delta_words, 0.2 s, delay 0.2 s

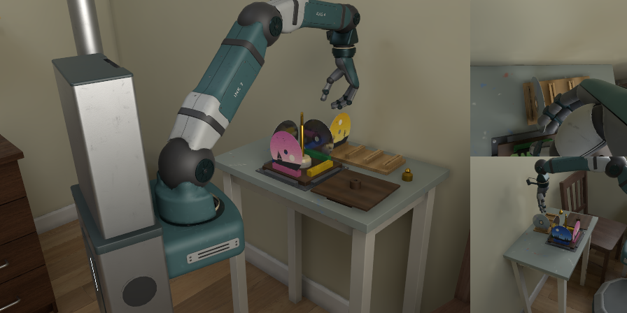R 257 388 1289, -60 80 6, 80 60 -7, 21, tips 15 29 125, 24 65 125, 6 65 126. Base. Camera 565, -2 39 92, 100 6 0

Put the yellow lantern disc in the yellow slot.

R right 35 down 11 away 10 cw 35 open 1t500500500i500500500m500500500 B500500500
